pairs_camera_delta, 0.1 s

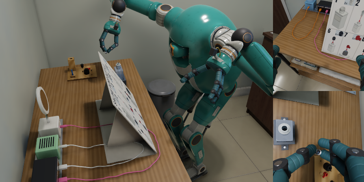R -158 -219 1352, -29 96 8, -88 -23 -41, 3, tips 0 -12 145, 12 7 146, -12 9 147. L 214 -10 899, -67 75 -1, -50 -44 75, 126, tips 0 75 145, 12 -74 147, -12 -74 147. Base. Camera 1542, -2 -84 -55

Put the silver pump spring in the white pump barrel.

R: position x=+39 y=+10 z=-16 rotation rx=-0.5 ry=-15.4 rz=-4.7 grip=-2 thumb thumb_x=+0 thumb_y=+1 thumb_z=+0 index index_x=+0 index_y=+0 index_z=+0 middle middle_x=+0 middle_y=-1 middle_z=+0 | L: position x=+0 y=+0 z=+0 | base forward=+0 left=+0 turn_left=+0.0
